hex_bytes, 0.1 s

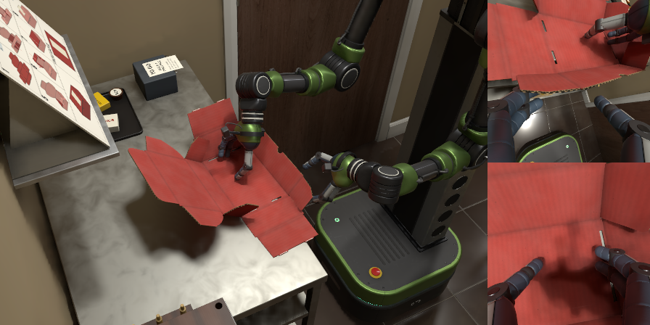R -38 1131 1035, -41 90 -15, -44 -6 90, 72, tips 0 -45 145, 12 44 146, -12 45 147. L 175 1111 952, -69 68 24, -8 -40 91, 72, tips 0 45 146, 12 -44 146, -12 -44 146. Base. Camera 2013, 0 74 68, 100 0 0

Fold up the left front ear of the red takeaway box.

8008008008008008005BC8008008008008008008008008008AD8418248008008006F3800800800800800800800800800800800800
